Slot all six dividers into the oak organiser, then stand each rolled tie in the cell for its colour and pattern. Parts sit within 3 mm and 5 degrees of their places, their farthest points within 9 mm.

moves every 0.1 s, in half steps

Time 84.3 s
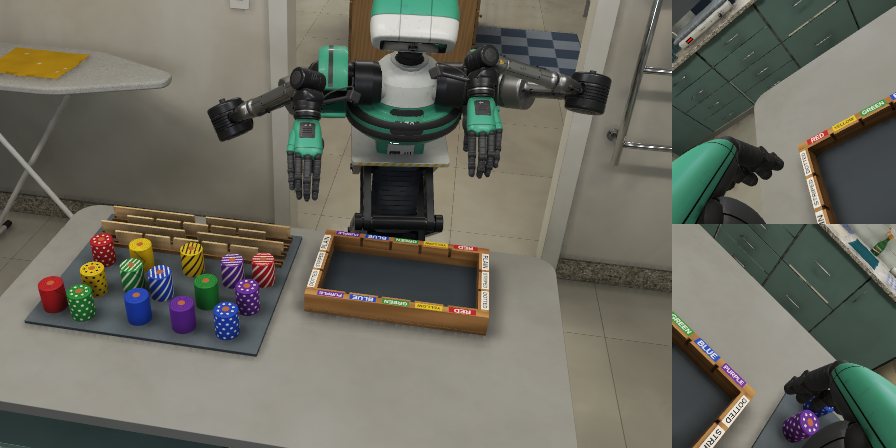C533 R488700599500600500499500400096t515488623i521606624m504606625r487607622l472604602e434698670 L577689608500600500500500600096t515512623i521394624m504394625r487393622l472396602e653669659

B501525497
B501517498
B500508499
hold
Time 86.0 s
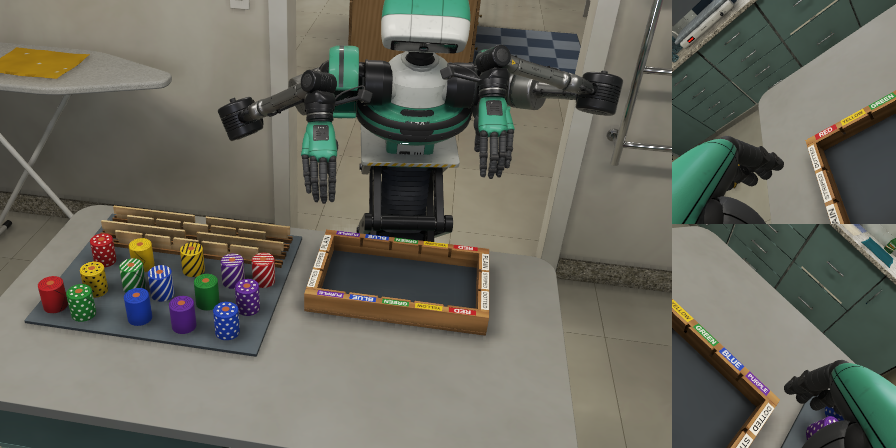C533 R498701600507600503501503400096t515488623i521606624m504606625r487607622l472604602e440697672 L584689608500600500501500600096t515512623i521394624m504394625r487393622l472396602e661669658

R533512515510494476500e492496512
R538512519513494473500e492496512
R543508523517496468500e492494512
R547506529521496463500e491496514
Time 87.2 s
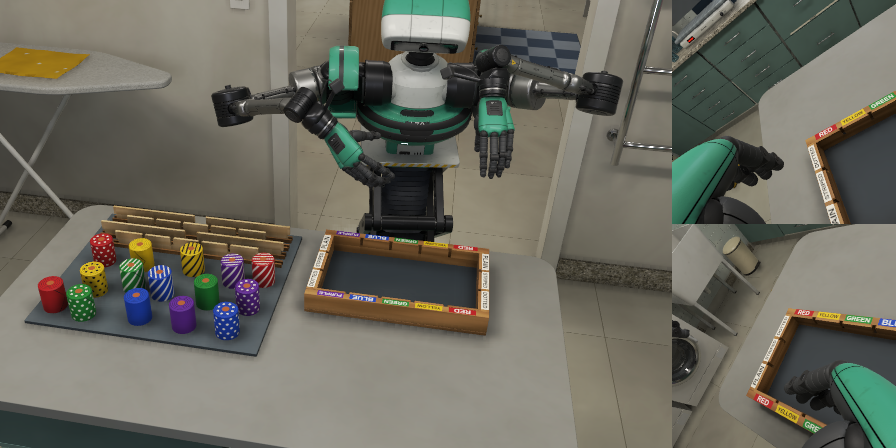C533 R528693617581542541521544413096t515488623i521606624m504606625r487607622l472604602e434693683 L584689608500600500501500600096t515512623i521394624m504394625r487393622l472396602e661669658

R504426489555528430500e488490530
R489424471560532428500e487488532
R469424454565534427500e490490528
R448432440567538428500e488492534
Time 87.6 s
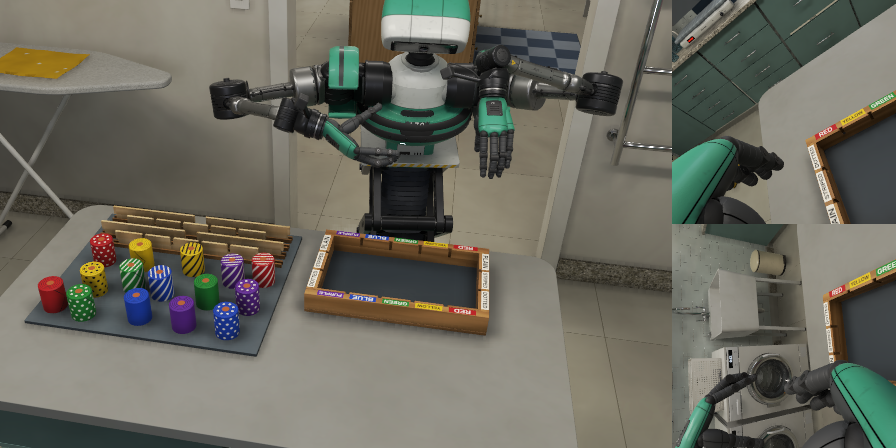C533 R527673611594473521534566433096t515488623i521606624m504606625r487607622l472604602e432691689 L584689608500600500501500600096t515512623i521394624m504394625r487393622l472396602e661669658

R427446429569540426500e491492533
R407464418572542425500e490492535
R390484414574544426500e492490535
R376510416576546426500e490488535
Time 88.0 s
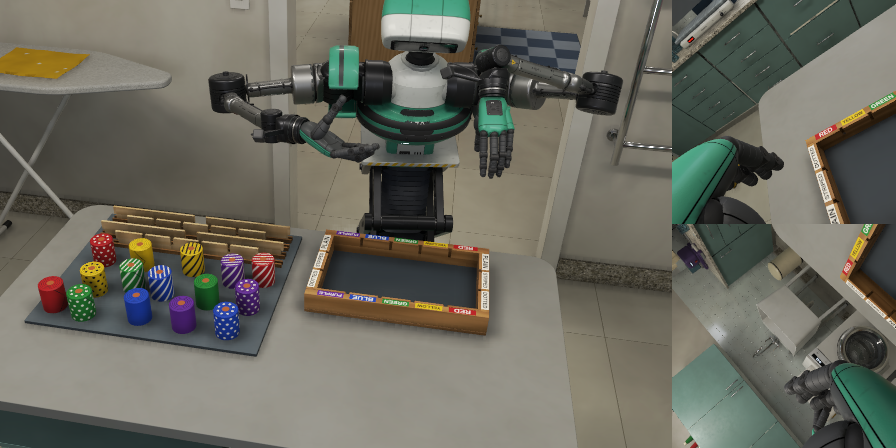C533 R511663595571433477552572453096t515488623i521606624m504606625r487607622l472604602e430689696 L584688608500600500501500600096t515512623i521394624m504394625r487393622l472396602e661669658

R366532421578548425500
R359548431576548424500
R359562444574548424500
R364566458572550423500
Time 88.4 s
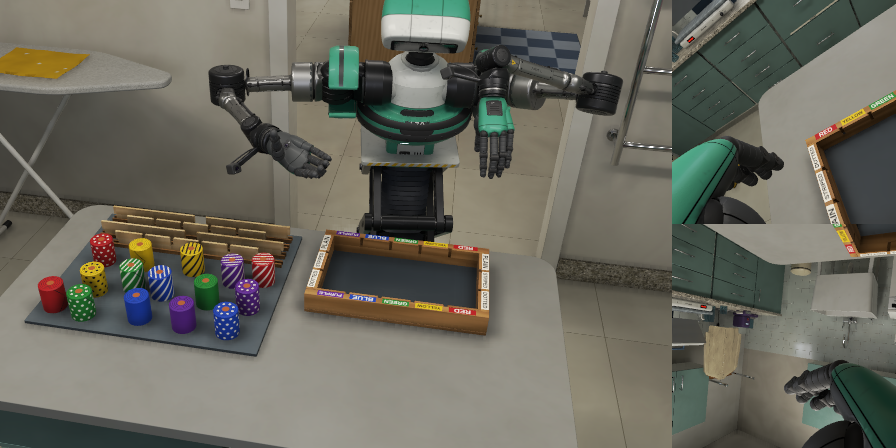C533 R476673575507443418578554469096t515488623i521606624m504606625r487607622l472604602e429687703 L584689608500600500501500600096t515512623i521394624m504394625r487393622l472396602e661669658

R376564475571550421500
R391562493569550420500
R410564512569548420500
R418568536568546417500
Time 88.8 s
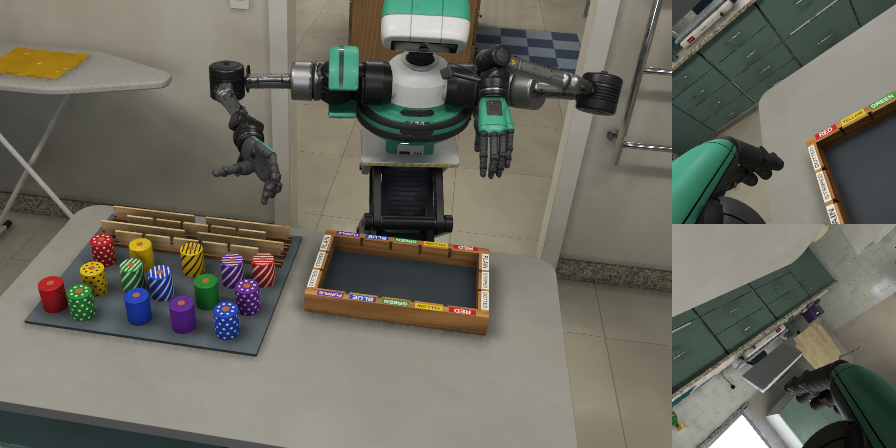C533 R450689572457501410588523459096t515488623i521606624m504606625r487607622l472604602e428686706 L584689608500600500501500600096t515512623i521394624m504394625r487393622l472396602e661669658

R416576560565550414500
R411576582561558413500e499492542
R413568595553562419500e500496551
R422556598542560426500e503496554
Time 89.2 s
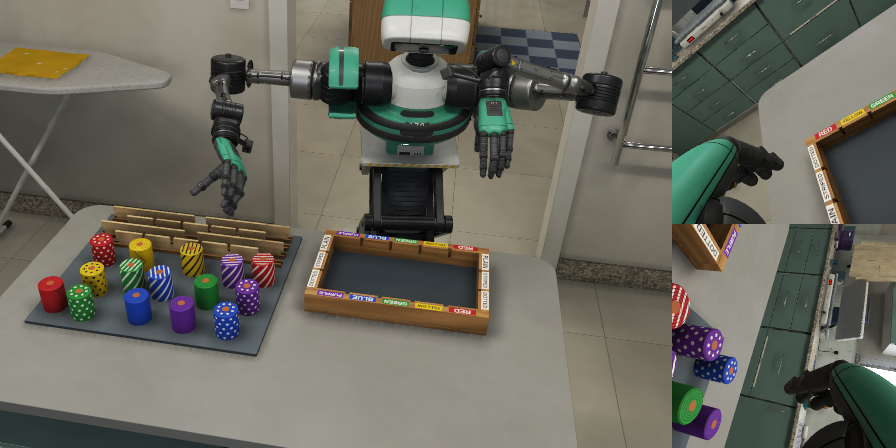C533 R434706587448560439575498434096t515488623i521606624m504606625r487607622l472604602e428684714 L584689608500600500501500600096t515512623i521394624m504394625r487393622l472396602e660670658

R432544595535560434500e504494550
R444540591530556443500
R453528581526552450500
R462524574522548455500
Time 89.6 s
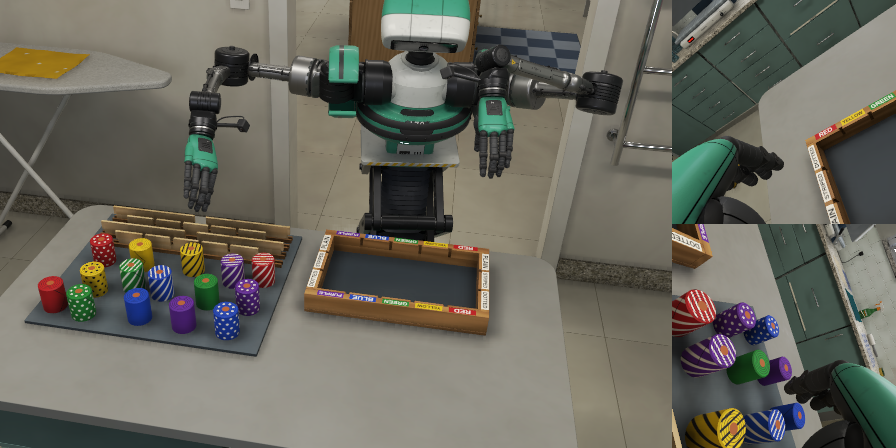C533 R420717610470593480533490406096t515488623i521606624m504606625r487607622l472604602e430682724 L584689608500600500501500600096t515512623i521394624m504394625r487393622l472396602e661669658

R471516566518542460500
R478512558515536467500
R484508547513530473500
R488506536510524478500e505502516
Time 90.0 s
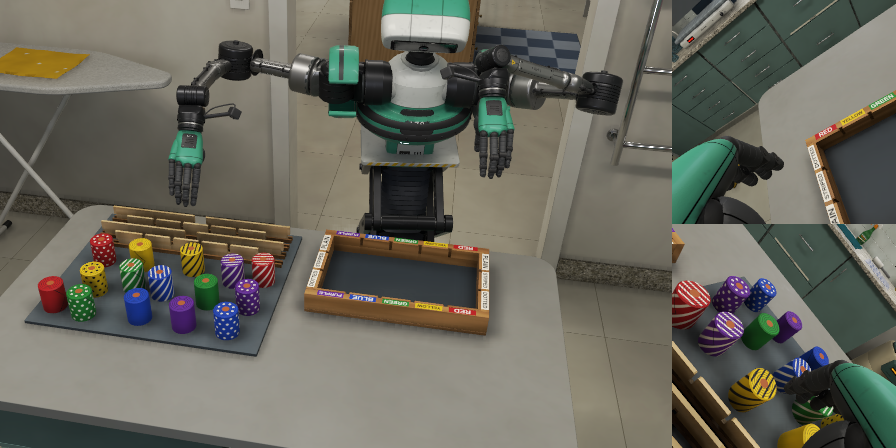C533 R416720623492600496504497400096t515488623i521606624m504606625r487607622l472604602e431681731 L584689608500600500501500600096t515512623i521394624m504394625r487393622l472396602e661669658

R493504527508518484500e504506514
R496502518505510491500
R497498508501504496500
R499500502
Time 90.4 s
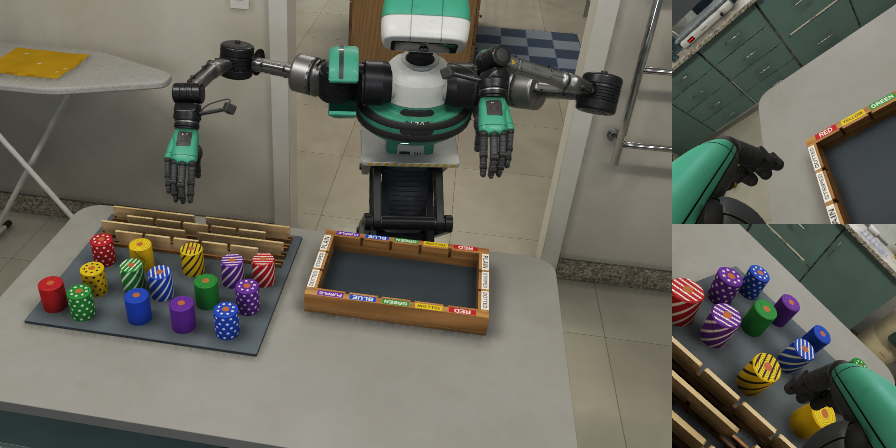C533 R415721627500600500495500400096t515488623i521606624m504606625r487607622l472604602e432681733 L584688608500600500501500600096t515512623i521394624m504394625r487393622l472396602e661669658

hold
hold
R500522500t500503501i500497501m500497500r500497500l500498501 L520500503
R502548501t500508501i500492501m500491500r500491500l500494503 L542500506
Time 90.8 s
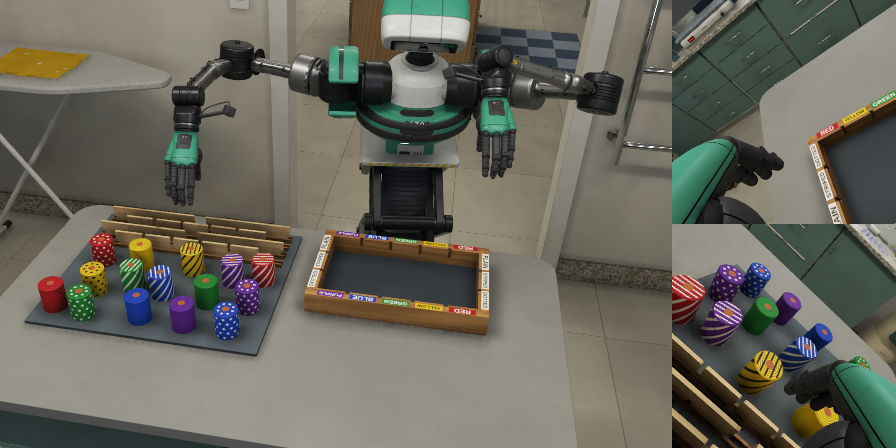C533 R415724627500600500495500400096t515489623i521604625m504605625r488605622l472603603e432681733 L586689608500600500501500600096t515512623i521394624m504394625r487393622l472396602e662670659

R502568501t500512501i500489501m500488500r500488500l500492504 L569500509
R502576501t500512500i500488500m500488500r500488500 L589500511
R502570501t500511500i500489500m500488500r500488500l500496502 L599500513
R502554501t500512500i500489500m500488500r500488500l501493503 L601498513
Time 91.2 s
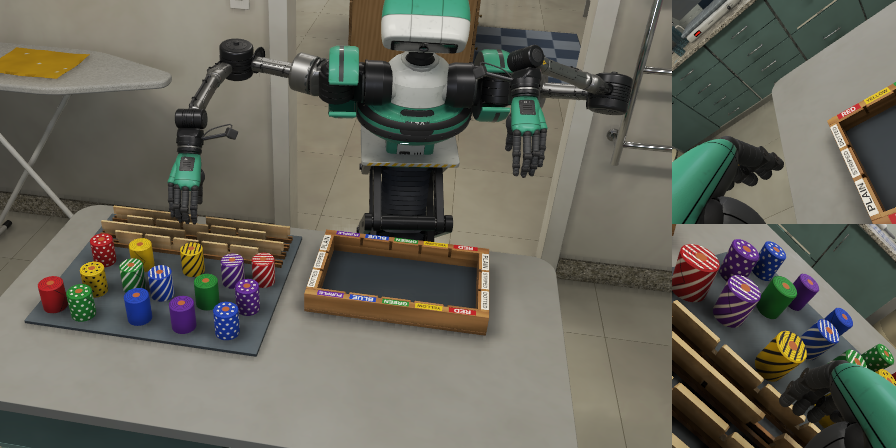C533 R415739627500600500495500400070t515504624i521589625m504589625r488589622l472596607e432681733 L605689611500600500501500600096t515512623i521394624m504394625r487393622l472396602e673675671

R500530500t500514500i500488500m500488500r500488500l501488503 L604498512
Rt500513500i500489500m500488500r500488500l501484502 L604500512
Rt500511500i500488500m500488500r500488500l500487501 L604500512
R499498502t500509500i500488500m500488500r500488500l500490500 L603500514
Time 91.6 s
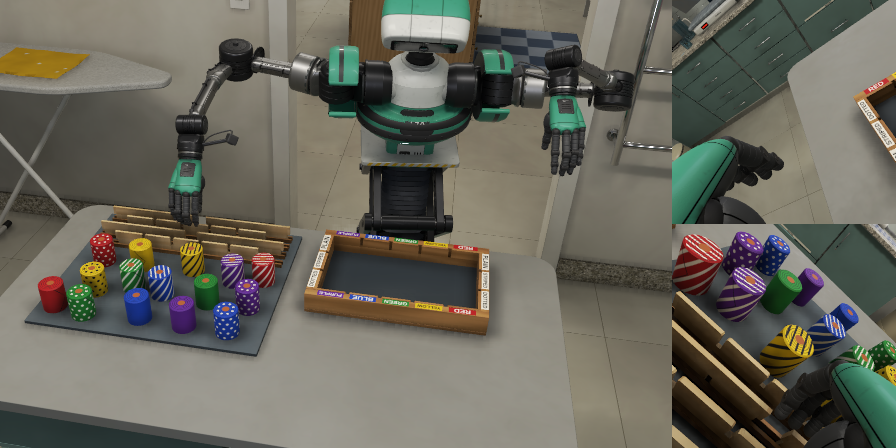C533 R415742627500600500495500400041t515519624i521575626m504575625r488575622l473579609e432681732 L626689613500600500501500600096t515512623i521394624m504394625r487393622l472396602e681680687

Rt500509500i500488500m500488500r500488500l500489500 L599500513
Rt500509500i500494500m500495500r500495500l500490500 L593500512
Rt500503500i500495500m500495500r500496500l500497500 L577500509
Rt500504500l500497500 L555500506
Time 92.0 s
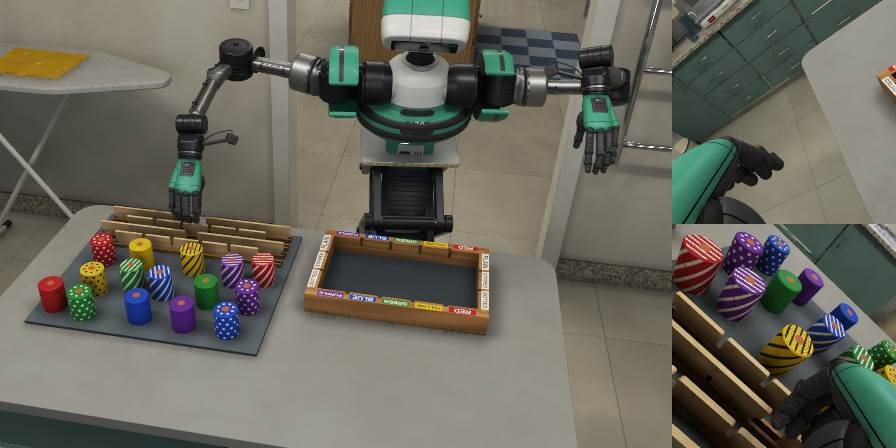C533 R415742627500600500495500400024t515527624i521565626m504566625r488566622l473570610e432681733 L644689616500600500501500600096t515512623i521394624m504394625r487393622l472396602e685683701

Rt500502499i500497499 L528500503
Rt501510498i500494499m500497499
Rt500501500i500499500m500499500
Ri500502501m500501500
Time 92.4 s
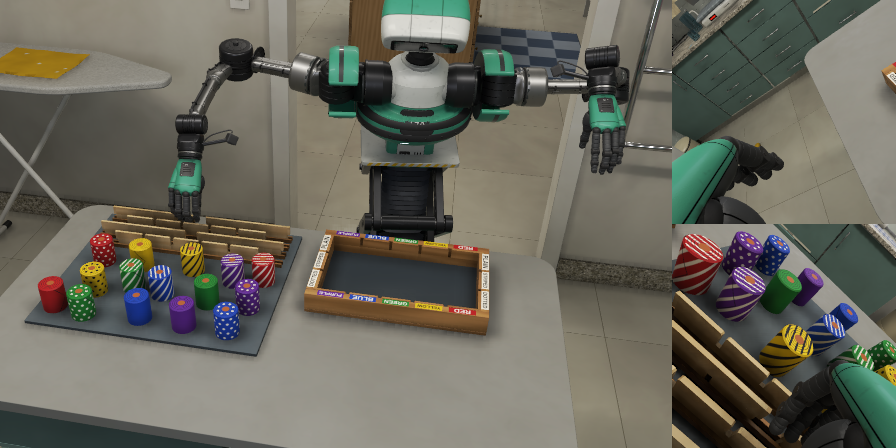C533 R415742627500600500495500400014t516533623i521561625m504563625r488565622l473567610e432681733 L647689616500600500501500600096t515512623i521394624m504394625r487393622l472396602e685683703

R500502500m500501500
R503516499500502500500i500502500m500501500
R503530499
R503538499502502501500
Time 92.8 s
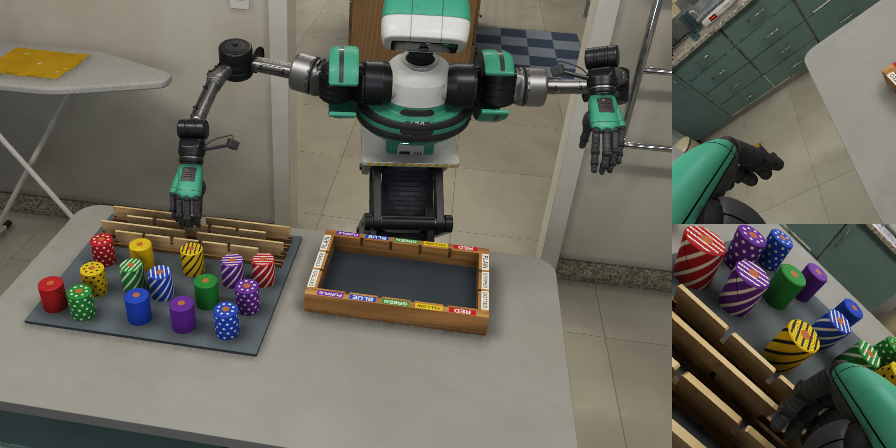C533 R415746627500600500494500400020t515529624i521564625m504564625r488565622l473567610e431681732 L647689616500600500501500600096t515512623i521394624m504394625r487393622l472396602e685683703

R500536500
R500522500
hold
hold
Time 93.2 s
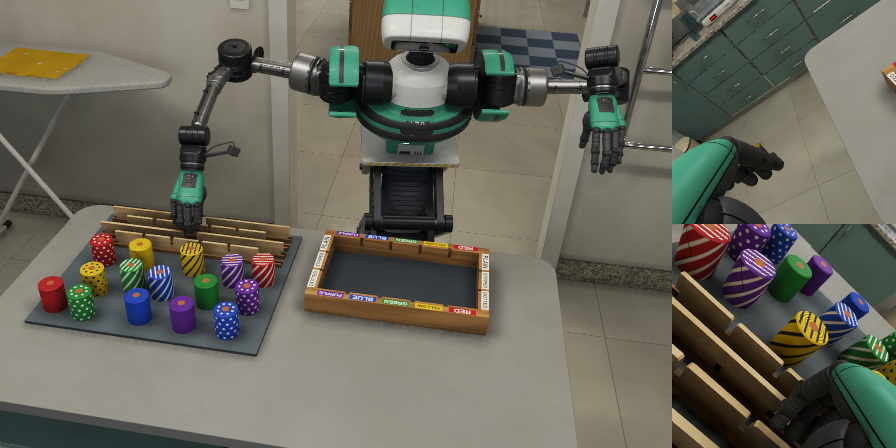C533 R415749627499600500494500400020t515529624i521564625m504564625r488565622l473567610e431681731 L647689616500600500501500600096t515512623i521394624m504394625r487393622l472396602e685683703

hold
R500506500t500503500i500497500m500497500r500497500l500497500
R502506501501500498500t500505500i500495500m500495500r500495500l500495500
Ri500495500l500494500
R499506502t500504500i500495500m500495500r500496500l500494500
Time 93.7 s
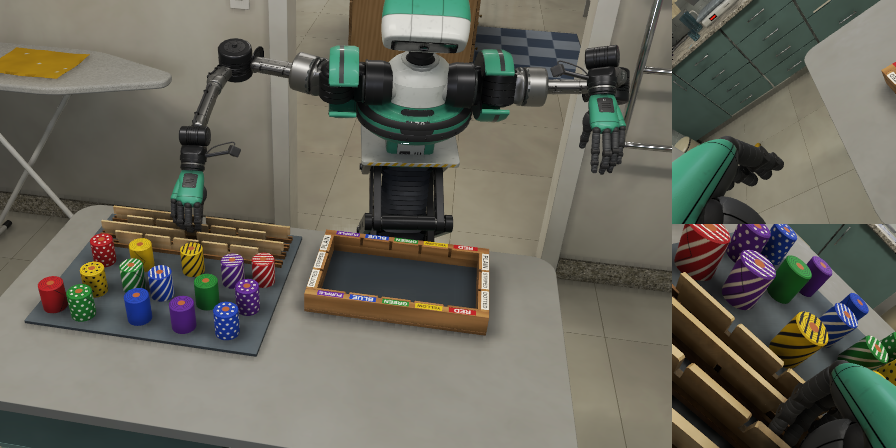C533 R416749627499600499494499400011t515534624i521560625m504560625r488559621l472562610e431681731 L647689616500600500501500600096t515512623i521394624m504394625r487393622l472396602e685683703

Rt500504500i500495500m500495500r500496500l500494500
Rt500504500i500495500m500495500l500494500
Rt500504500i500494500m500495500r500496500l500494500
Ri500499500m500495500r500496500
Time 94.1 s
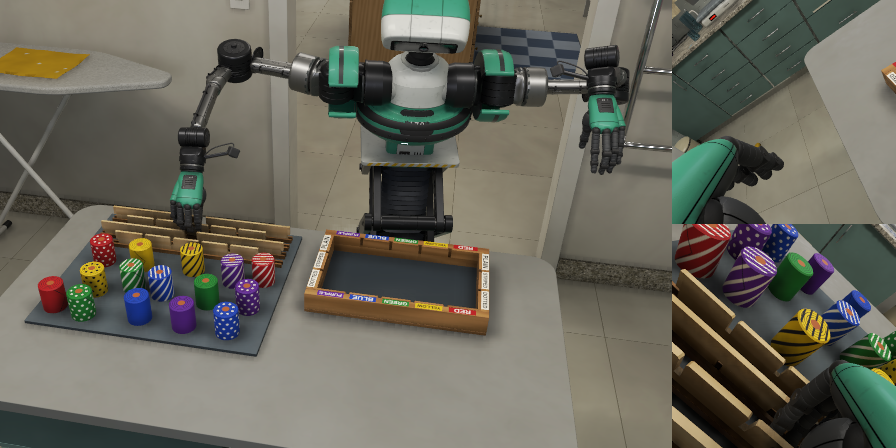C533 R415750627500600500494500400003t515536625i521555626m504554626r488555621l472555610e431681731 L646689616500600500501500600096t515512623i521394624m504394625r487393622l472396602e685683703

Rt500504499i500497499m500500499r500494500l500496500
Rt501511496i499494497m500499498
Rt502517493i499491496m500498497
R500496500t502517493i499490496m500496498
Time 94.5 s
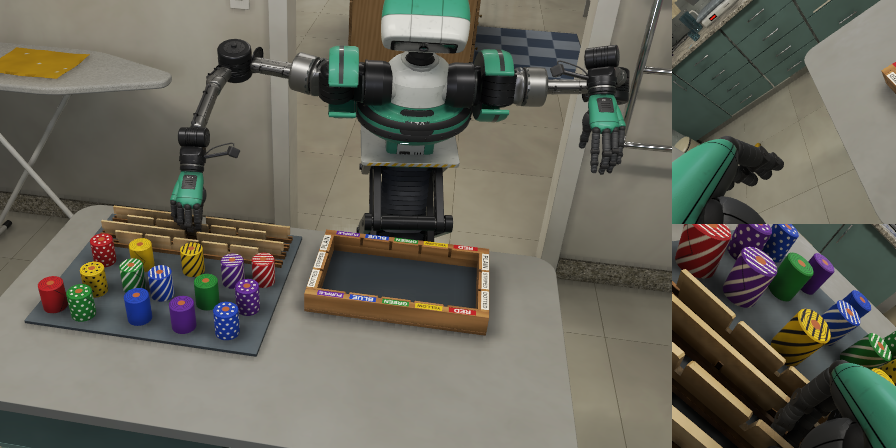C533 R415750627500600500494500400002t515538624i521555626m504554624r487551622l472552610e431681731 L646689616500600500501500600096t515512623i521394624m504394625r487393622l472396602e685683703

R502480501r501497499l500499499
R502458501t501516494
R500436500r501496498e504504514
R503422499
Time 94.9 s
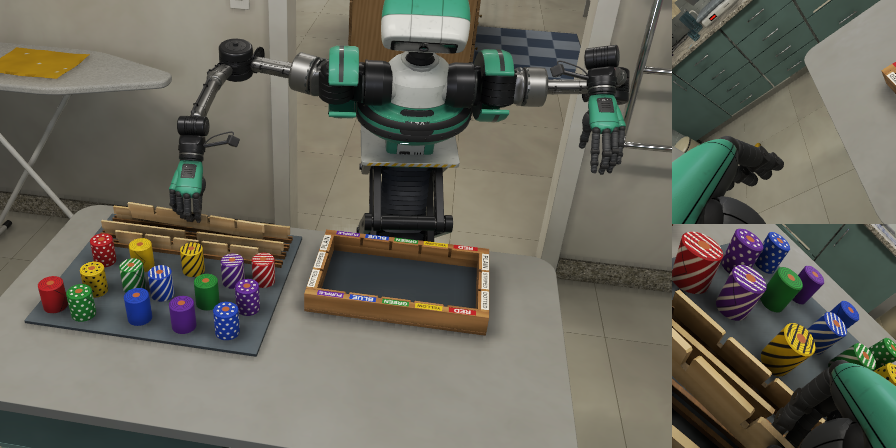C533 R416740627500600500494500400001t516538624i521555626m504553624r488550621l472551609e432681732 L647689616500600500501500600096t515512623i521394624m504394625r487393622l472396602e685683703

R522418493
R548424483
R577452473i500489496m501497499r500499499
R596482467
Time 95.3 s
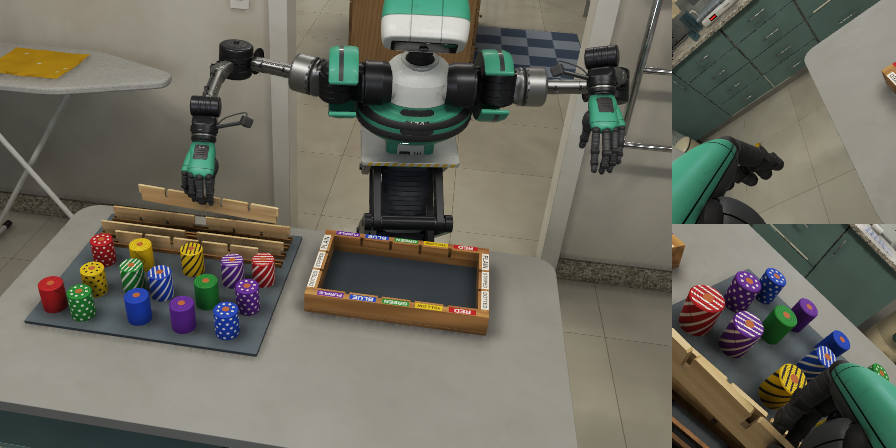C533 R428728623500600500494500400001t516538624i521555626m504553624r488550621l472551609e431681732 L647689616500600500501500600096t515512623i521394624m504394625r487393622l472396602e685683703

R603500463
R606500462
R606500462
R604500461
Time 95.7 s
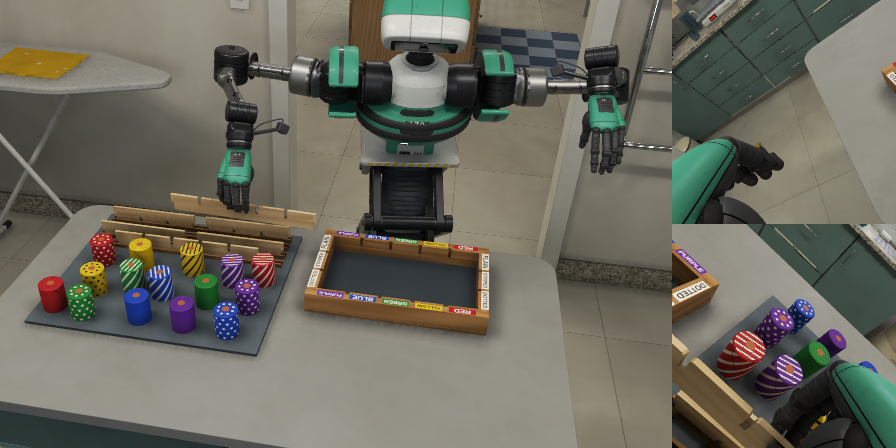C533 R447728616500600500494500400001t516538624i522555626m505553625r488551621l472551609e429681723 L646689616500600500501500600096t515512623i521394624m504394625r487393622l472396602e685683703

R602500461
R602500461
R604500461500498500500
R605498464
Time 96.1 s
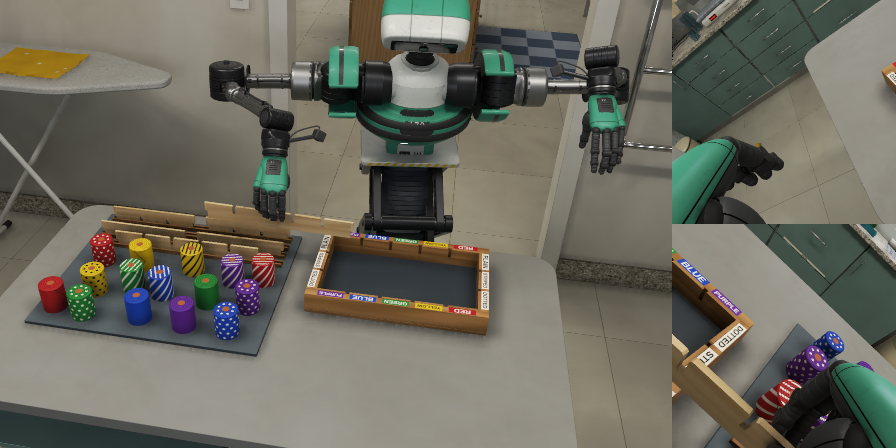C533 R472728607500600501494501400001t516538624i522555626m505553625r488551621l472551609e428686706 L646689616500600500501500600096t515512623i521394624m504394625r487393622l472396602e685683703

R607498471
R608500480e519518412
R610500487e526514412
R611498491e532514412
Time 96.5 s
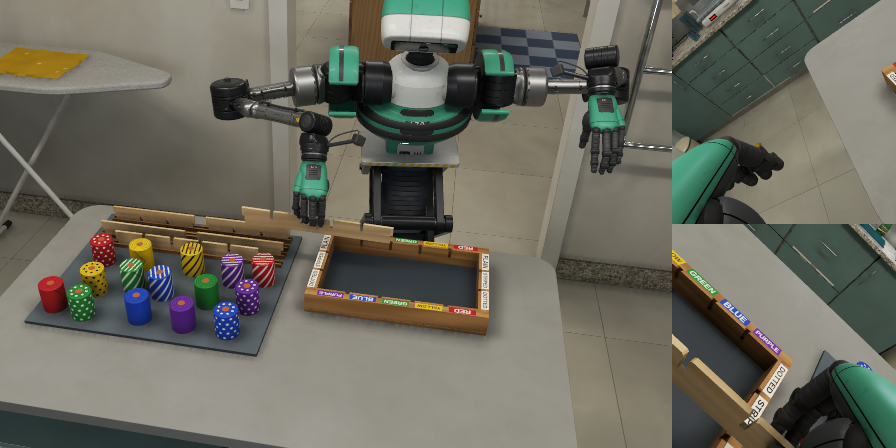C533 R495728602500600500494500400001t516538624i522555626m505553625r488551621l472551609e432690687 L646689616500600500501500600096t515512623i521394624m504394625r487393622l472396602e685683703

R611500491e542516408
R610498487
R608498482
R607500477
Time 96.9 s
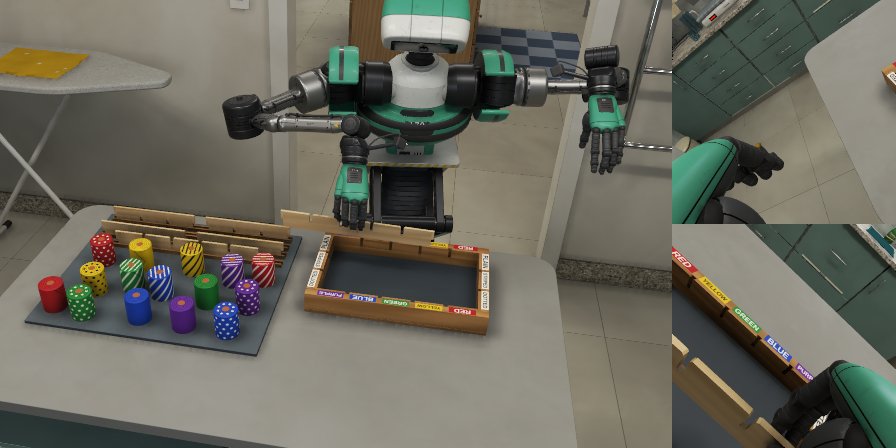C533 R518728599500600501495501400001t516538624i522555626m505553625r488551621l472551609e443694667 L646689616500600500501500600096t515512623i521394624m504394625r487393622l472396602e685683703

R608500473
R604500472498498499500e580500426
R588502477t500515494m500498499
R570508481
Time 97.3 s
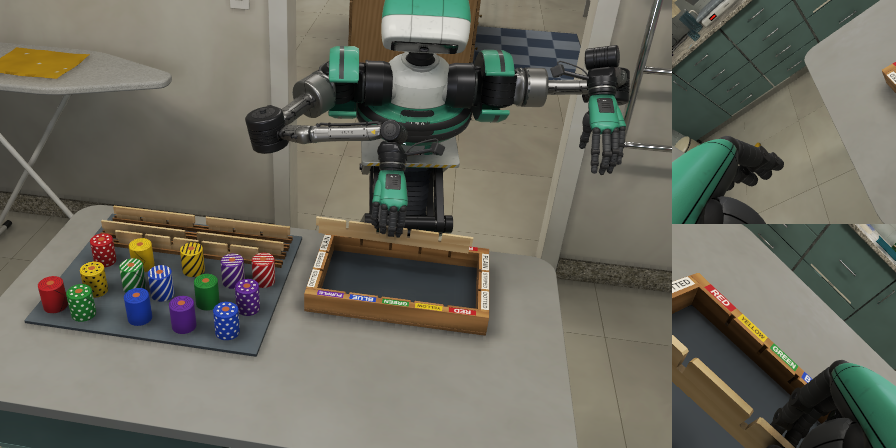C533 R538729594500600500495500400001t516538624i522555626m505554625r488551621l472551609e459695651 L647689616500600500501500600096t515512623i521394624m504394625r487393622l472396602e685683703

R546522490
R523530495
R507522498
hold
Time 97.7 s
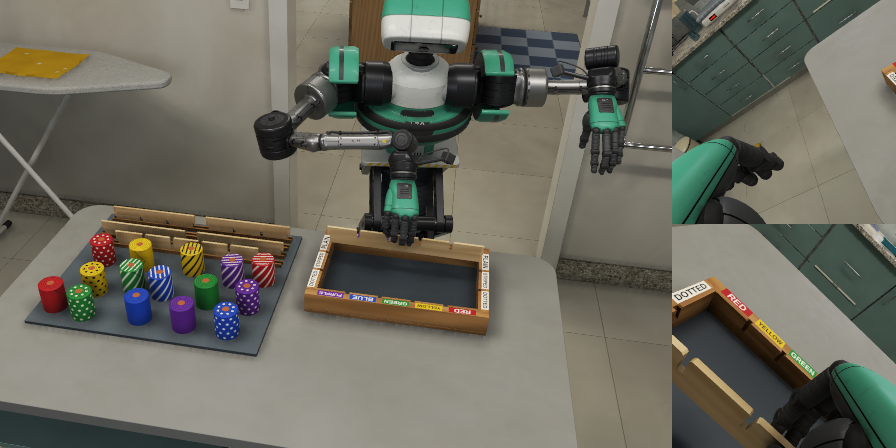C533 R543733592500600500495500400001t516538624i522555626m505554625r488551621l472551609e465697648 L646689616500600500501500600096t515512623i521394624m504394625r487393622l472396602e685683703

R500500500
hold
R500502500
R500514500493498502500
R501524498489498502500
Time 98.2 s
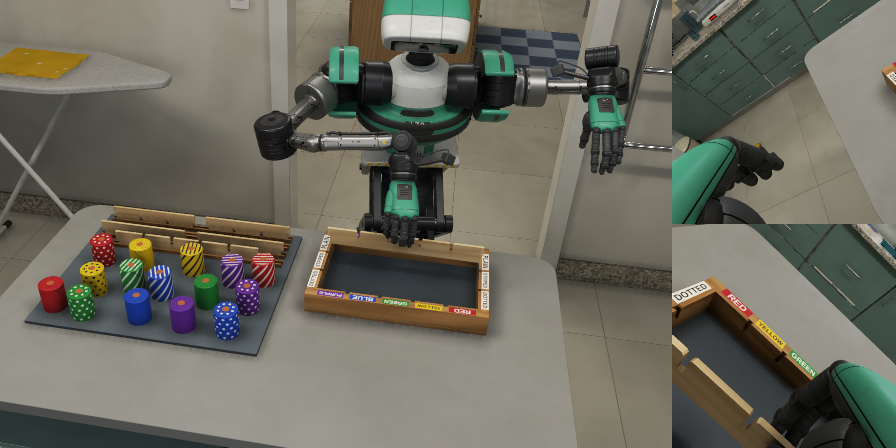C533 R543735592500600498496498400001t516538624i522555626m505554625r488551621l472551609e465698648 L647689616500600500501500600096t515512623i521394624m504394625r487393622l472396602e685683703

R501522498491498501500
R500514500
R500514500
R502520501
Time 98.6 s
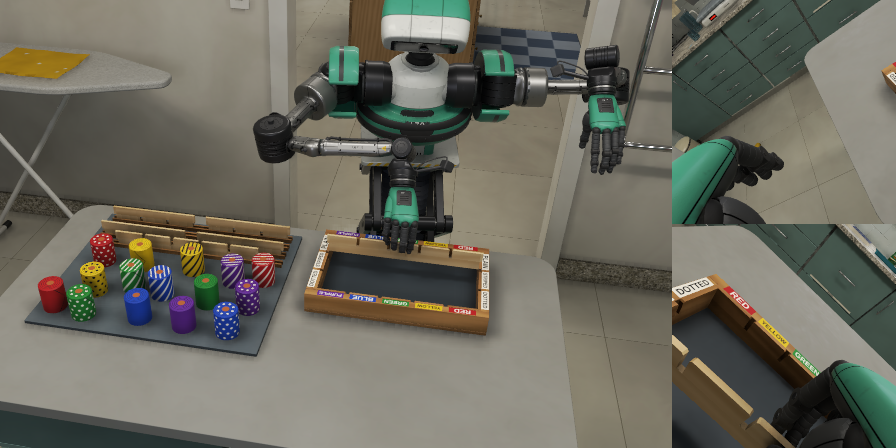C533 R543739592499600494497494400001t516538624i522555626m505554625r488551621l472551609e464700649 L647689616500600500501500600096t515512623i521394624m504394625r487393622l472396602e685683703

R500520500
R499518502
R499512502
hold
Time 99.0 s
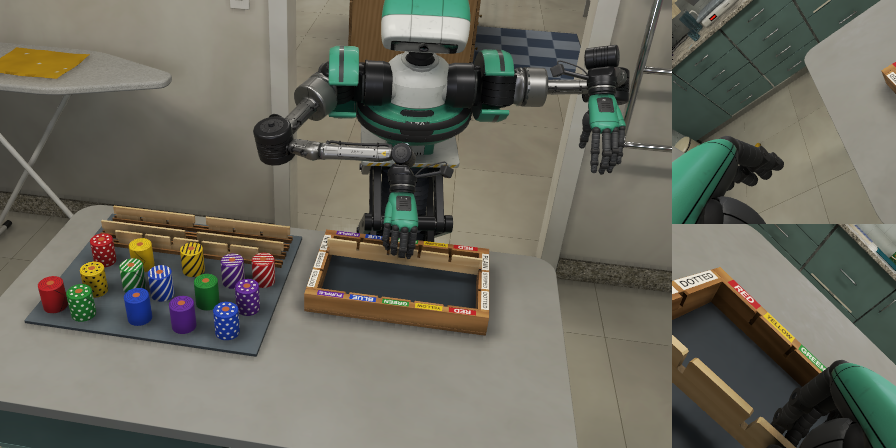C533 R543742592499600494497494400001t516539624i522555626m505554625r488551621l472551609e464701650 L647689616500600500501500600096t515512623i521394624m504394625r487393622l472396602e685683703

Rt500514495i499488495r500497498
hold
hold
R500506500
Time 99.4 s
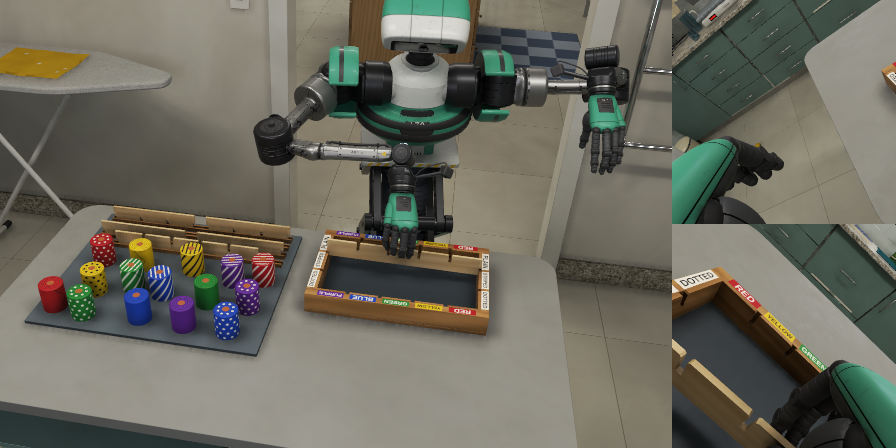C533 R543742592499600494497494400001t516538624i522555625m505554625r487551621l472551609e464702650 L647689616500600500501500600096t515512623i521394624m504394625r487393622l472396602e685683703

R499512497
R499514497e497498501
R499514496498498499500
R498510493
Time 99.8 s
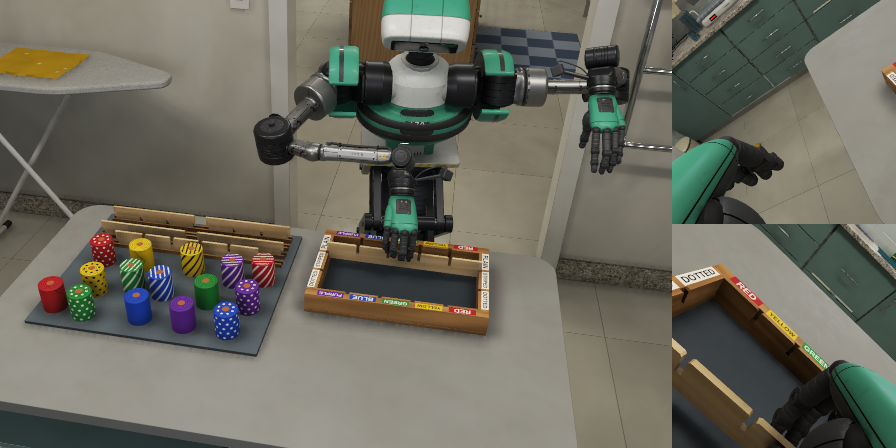C533 R543744591499600494497494400001t516538624i522554625m505553625r487551621l472551609e464701650 L647689616500600500501500600096t515512623i521394624m504394625r487393622l472396602e685683703

R497510495501500498500
R500508500
R501510504
R502512501
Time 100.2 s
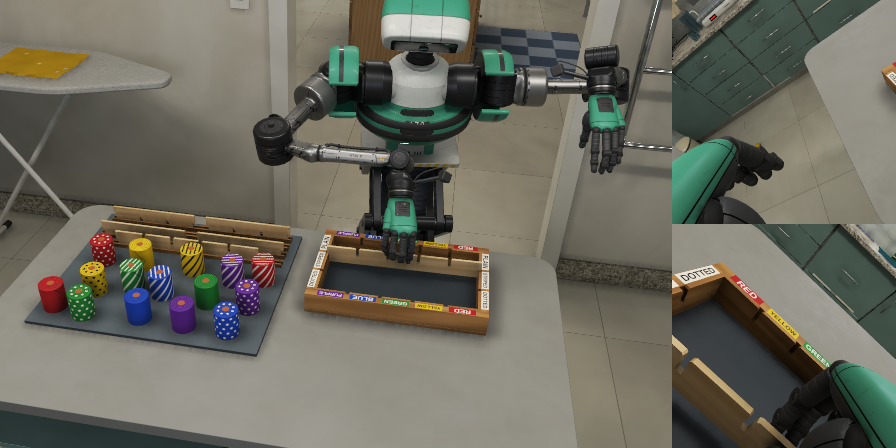C533 R543745591500600494497494400001t516538624i522554625m505553625r487551621l472551609e463702650 L646689616500600500501500600096t515512623i521394624m504394625r487393622l472396602e685683703

R501512498
R501510498
R501512503
R501514503
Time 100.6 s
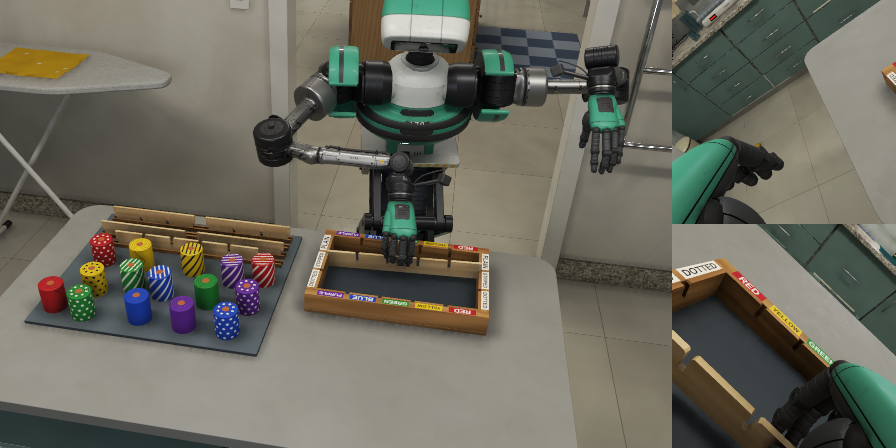C533 R543747591500600494497494400001t516538624i522555625m505553625r487551621l472551609e463703650 L646689616500600500501500600096t515512623i521394624m504394625r487393622l472396602e685683703

R501514503
R500500500500500500500
R502498501
R502500501
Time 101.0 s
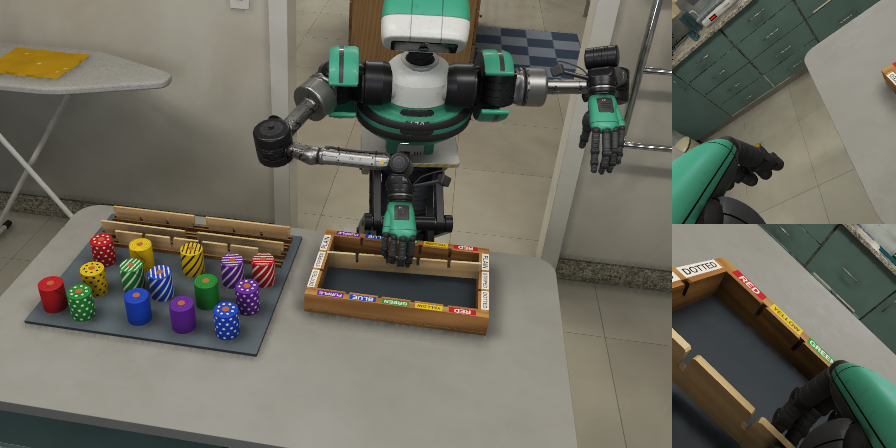C533 R543748591500600494497494400001t516538624i522555625m505553625r487551620l472551609e463703650 L647689616500600500501500600096t515512623i521394624m504394625r487393622l472396602e685683703

hold
hold
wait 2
R503500503497500501500t500515495i498488495m500499500
R503500505492500504500
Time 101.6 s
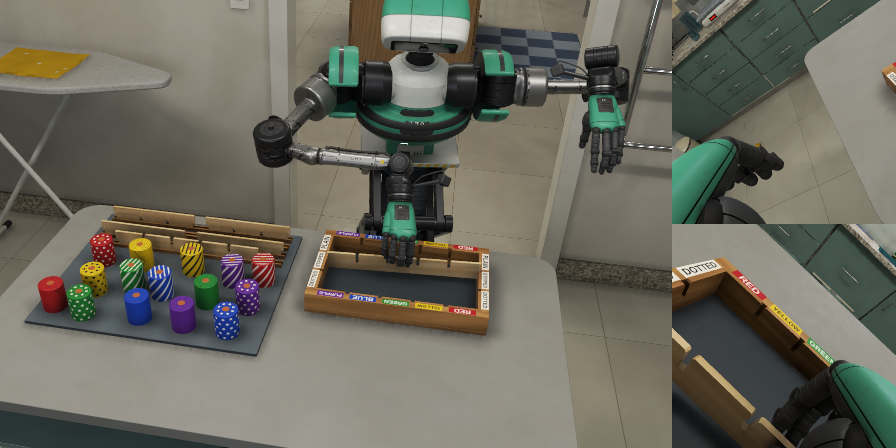C533 R543747591500600493497494400001t516538624i522555625m505554625r487551620l472551609e463703650 L646689616500600500501500600096t515512623i521394624m504394625r487393622l472396602e685683703

R501502504492500504500
R498502499
R498502499
R501504504
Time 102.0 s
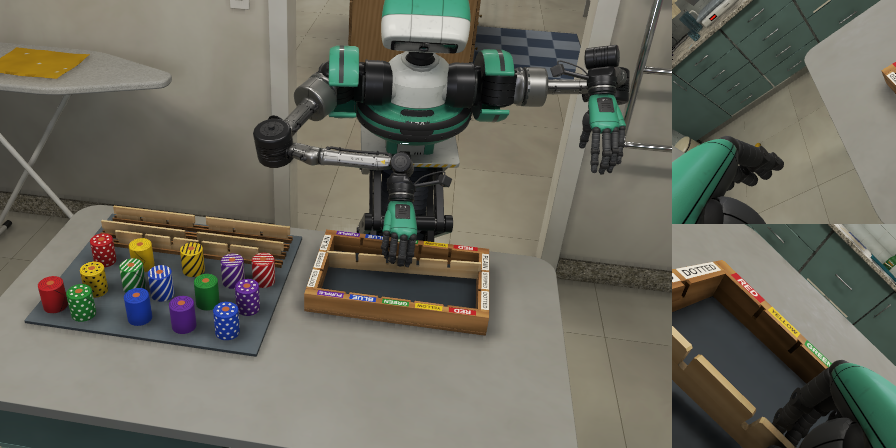C533 R543747591499599490497490401001t516538624i521555625m505554625r487551621l472551609e463704650 L647689616500600500501500600096t515512623i521394624m504394625r487393622l472396602e685683703

R501504504499500502500
R500506500
R501508498501500503500
R499510502501500504500
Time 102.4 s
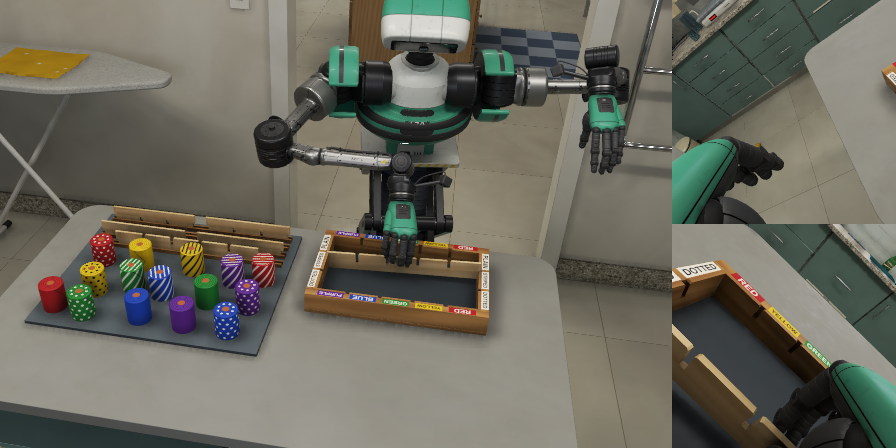C533 R543748591498599489497489401001t516538624i521555625m505554625r487551621l472551609e464704650 L647689616500600500501500600096t515512623i521394624m504394625r487393622l472396602e685683703

R499514502503500505500
R501500498500500500500
hold
hold
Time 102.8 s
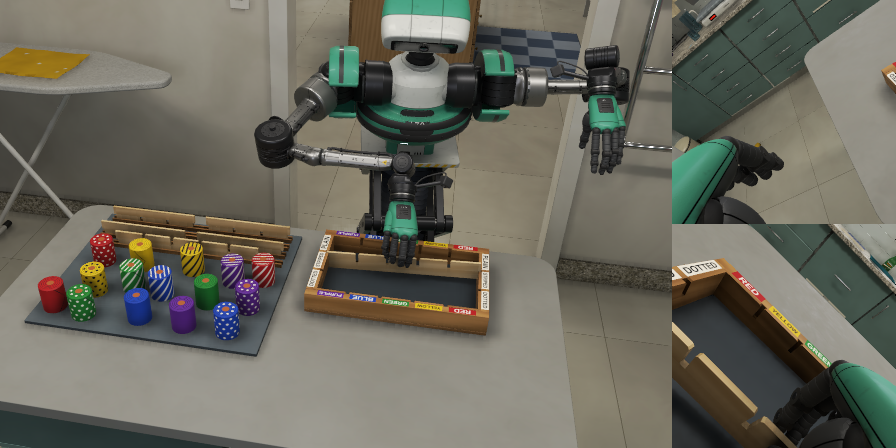C533 R543748591497599489497489401001t516538624i521555625m505554625r487551621l472551609e464704650 L646689616500600500501500600096t515512623i521394624m504394625r487393622l472396602e685683703

hold
hold
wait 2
R498496499t500515494m500497499r501497499
R497492501497500501500
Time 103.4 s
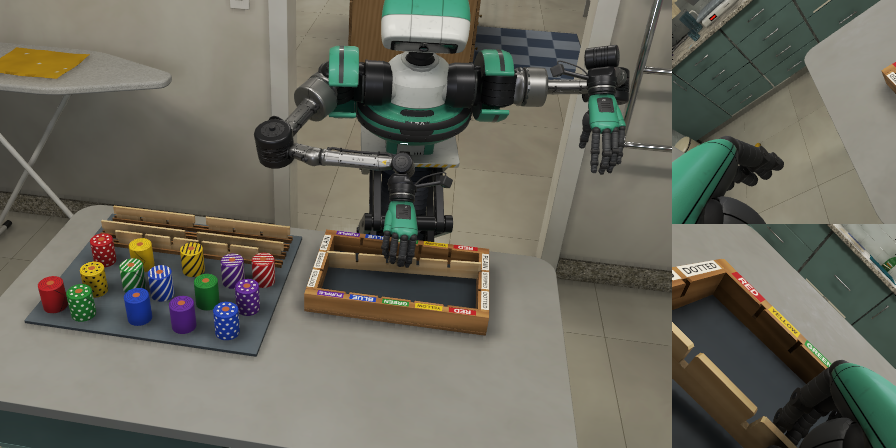C533 R543748591497599489497489401001t516538624i521555625m505554625r487551621l472551609e464704650 L647689616500600500501500600096t515512623i521394624m504394625r487393622l472396602e685683703

hold
hold
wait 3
R498502499502500501500
R498504499504500501500
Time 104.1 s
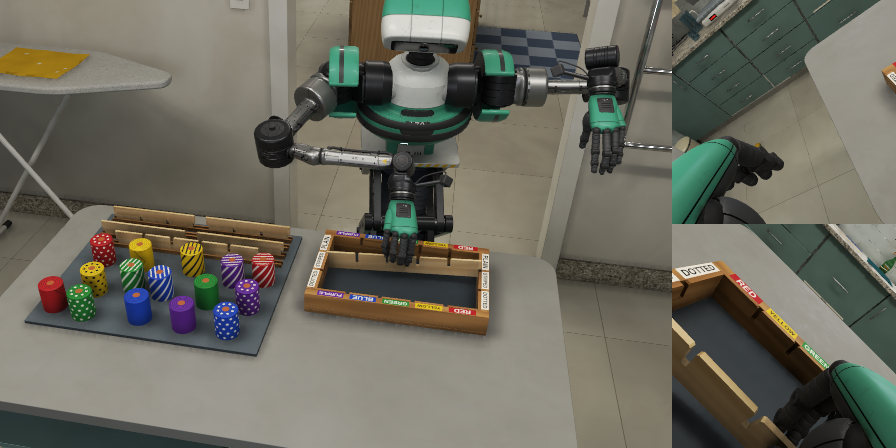C533 R543747591497599488497488401001t516538624i521555625m504554625r488551621l472551609e464704650 L647689616500600500501500600096t515512623i521394624m504394625r487393622l472396602e685683703

R497504501503500503500
R499502504
R497504501501500503500
R497504497
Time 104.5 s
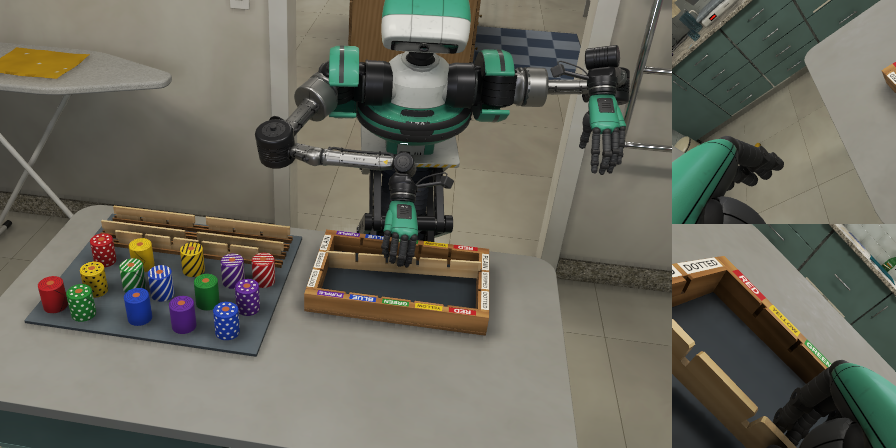C533 R543748591495599490497490401001t516538624i521555625m504554625r488551621l472551609e465704650 L647689616500600500501500600096t515512623i521394624m504394625r487393622l472396602e685683703

R498504499501500503500
R497506501
R497506501501502504500
R498506499
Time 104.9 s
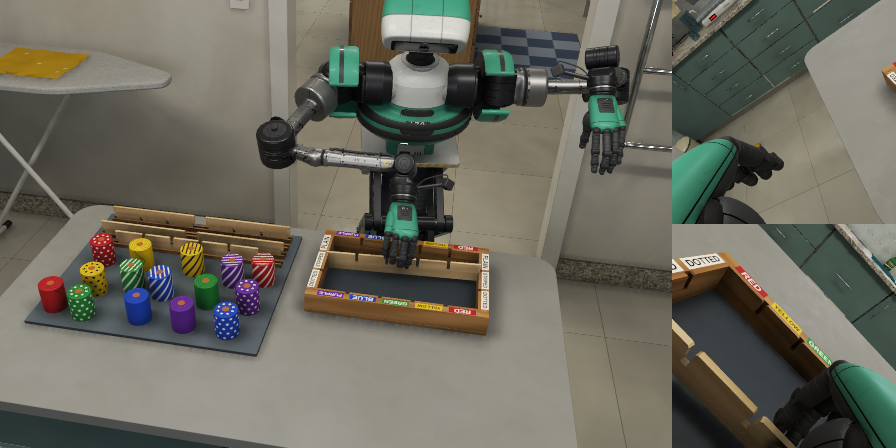C533 R543749591493599491497490400001t516538624i521555625m504553625r488551621l472551609e465704649 L647689616500600500501500600096t515512623i521394624m504394625r487393622l472396602e685683703

R498508499501500504500
R500512500
R502514501501500504500
R502512501
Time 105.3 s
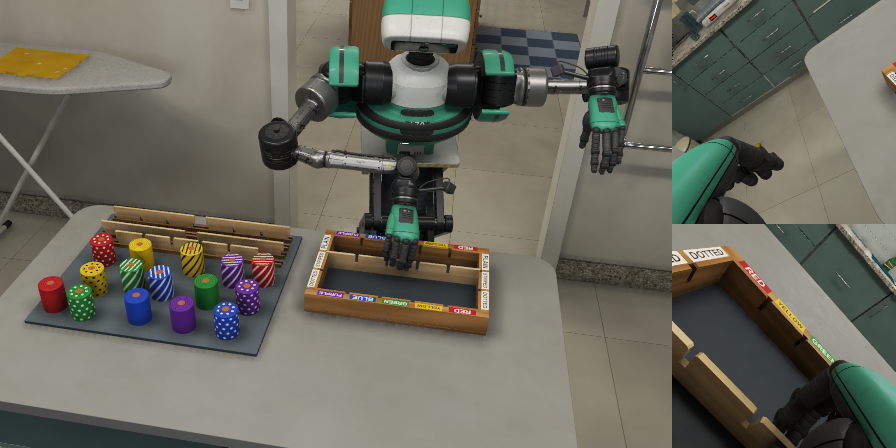C533 R543750591491599491497491400001t516538624i521555625m504553625r488551621l472551609e467704649 L647689616500600500501500600096t515512623i521394624m504394625r487393622l472396602e685683703

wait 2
Rt499510497i499492497m500498499r500499500
Rt500502500i500498500m500499500
Rt500499500i500501500m500501500r500501500l500501500
Rt500499500i500501500m500502500r500502500l500502500
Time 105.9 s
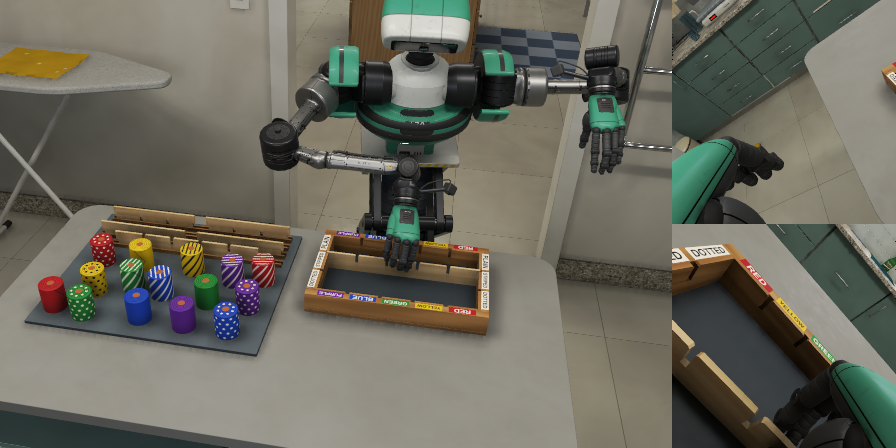C533 R543751591490599491497491400003t516537624i521555626m504554626r488551621l472551609e467704648 L647689616500600500501500600096t515512623i521394624m504394625r487393622l472396602e685683703

Rt500498500i500502500m500503500r500503500l500503500
R502496501t500498500i500502500m500503500r500503500l500503500
R502476501t500493500i500508500m500509500r500509500l500507500
R497452501t500494500r500509500l500510500
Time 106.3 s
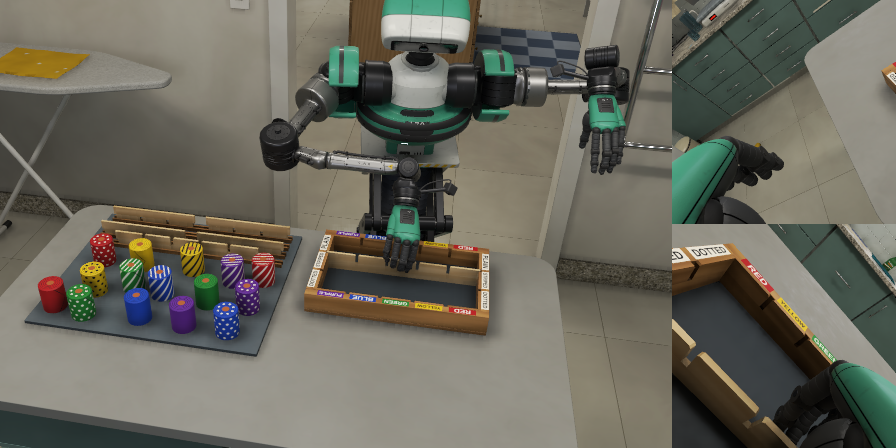C533 R543750591490599491497491400009t515534624i521559626m504558625r488555621l472555609e467704648 L647689616500600500501500600096t515512623i521394624m504394625r487393622l472396602e685683703

R482428502t500496500r500509500e485464501
R465418505l500508501
R434438509
R404472514501500498500r500501501
